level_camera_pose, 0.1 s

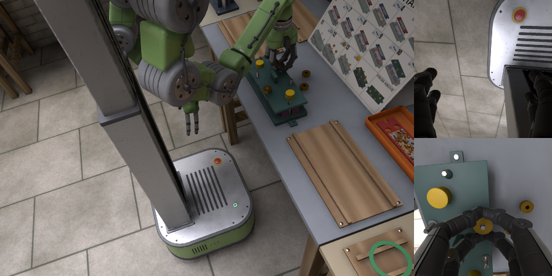R 133 720 830, 1 100 0, 97 -1 24, 0, tips 20 -4 146, 18 3 145, -18 6 147, -18 -1 144. L -251 1076 953, -27 96 5, 28 12 -95, 126, tips 18 74 147, 18 -74 147, -18 -74 147, -18 74 147. Base. Camera 1601, -12 78 61, 99 15 0
R533680458501600500597499524000t500500500i500500500m500500500r500500500 L437769488473596505528512405126t500500500i500500500m500500500r500500500 B500500500

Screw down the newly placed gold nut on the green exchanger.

R533680458500600499600500504000t498515489i500478484m500475481r500520485
